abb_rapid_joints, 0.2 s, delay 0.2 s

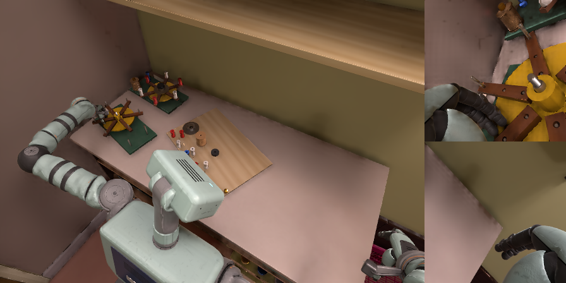R joints -66 89 133 104 155 -123 58, 324 -456 332, 0 0 -100, 100 0 0, 81, tips 13 -10 103, 18 89 104, 3 90 105. L joints 109 129 -106 92 97 -55 54, 416 691 62, 3 0 -100, -70 -71 -2, 27, tips 13 -20 105, 20 -59 105, 5 -59 105. Torso joints 113. Base. Camera 25 -220 919, 51 35 -79, 53 -84 -3
T_ROB_R: MoveAbsJ [-65.8,88.6,132.7,103.8,155.1,-122.9,58.5], vmax, fine, tool0;
T_ROB_R: g_MoveTo 80.6;
T_ROB_R: Set_thumb [12.6,-10.3,103.3];
T_ROB_R: Set_index [17.8,89.0,104.3];
T_ROB_R: Set_middle [3.4,89.6,105.3];
T_ROB_L: MoveAbsJ [109.2,128.9,-106.1,92.3,97.4,-54.9,53.7], vmax, fine, tool0;
T_ROB_L: g_MoveTo 26.9;
T_ROB_L: Set_thumb [12.6,-19.5,104.8];
T_ROB_L: Set_index [20.2,-59.1,105.2];
T_ROB_L: Set_middle [5.2,-58.9,105.2];
Set_torso [113.1];
Set_base [0.0,0.0,0.0];

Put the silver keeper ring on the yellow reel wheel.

T_ROB_R: MoveAbsJ [-65.7,88.6,132.7,103.8,155.1,-122.9,58.5], vmax, fine, tool0;
T_ROB_L: MoveAbsJ [109.1,129.3,-101.6,92.5,99.9,-60.1,54.0], vmax, fine, tool0;
T_ROB_L: g_MoveTo 27.2;
T_ROB_L: Set_thumb [12.7,-18.6,104.7];
T_ROB_L: Set_index [20.2,-58.9,105.2];
T_ROB_L: Set_middle [5.1,-59.1,105.2];
